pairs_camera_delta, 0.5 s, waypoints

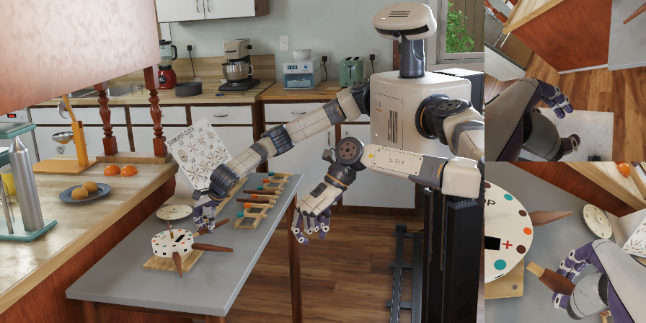R -118 222 1772, 9 95 31, -68 -17 72, 19, tips 15 29 124, 24 64 125, 6 64 125, -10 43 56, -22 42 51. L 172 181 1296, 7 95 30, 95 -16 27, 32, tips 15 -24 124, 24 -70 125, 6 -70 125, -10 -40 66, -21 -39 59. Base. Camera 1593, -8 -95 -30

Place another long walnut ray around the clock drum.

R: position x=-7 y=+2 z=-4 rotation rx=-1.7 ry=-1.9 rz=+2.2 grip=-14 thumb thumb_x=+2 thumb_y=+19 thumb_z=-6 index index_x=-1 index_y=-11 index_z=-3 middle middle_x=+0 middle_y=-8 middle_z=-3 ring ring_x=+0 ring_y=+0 ring_z=+0 little little_x=+1 little_y=+0 little_z=+0 | L: position x=+0 y=+0 z=+0 grip=+1 thumb thumb_x=+0 thumb_y=+0 thumb_z=+0 index index_x=+0 index_y=+1 index_z=+0 middle middle_x=+0 middle_y=+1 middle_z=+0 ring ring_x=+0 ring_y=+0 ring_z=+0 little little_x=-1 little_y=+0 little_z=+0 | base forward=+0 left=+0 turn_left=+0.0
